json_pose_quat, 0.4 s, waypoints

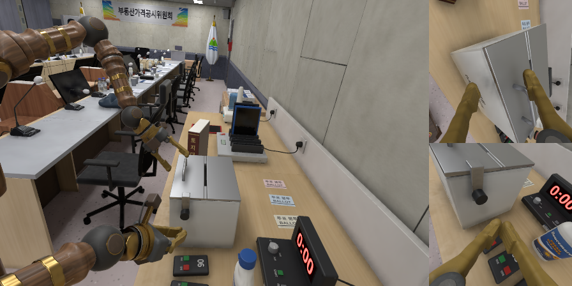R 539 195 159, 44 74 -51, 86 -51 0, 0. L 443 483 202, 69 11 -72, 71 12 70, 73. Camera 652 -217 607, -10 91 -41, 99 15 8
{"right": {"position": [0.539, 0.195, 0.159], "rotation": [0.245, -0.756, -0.429, -0.431], "gripper": 0.000}, "left": {"position": [0.443, 0.483, 0.202], "rotation": [0.246, 0.601, 0.705, 0.285], "gripper": 0.073}}

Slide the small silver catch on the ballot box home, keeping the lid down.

{"right": {"position": [0.516, 0.149, 0.192], "rotation": [0.248, -0.754, -0.428, -0.432], "gripper": 0.053}, "left": {"position": [0.410, 0.495, 0.248], "rotation": [0.243, 0.598, 0.707, 0.288], "gripper": 0.100}}
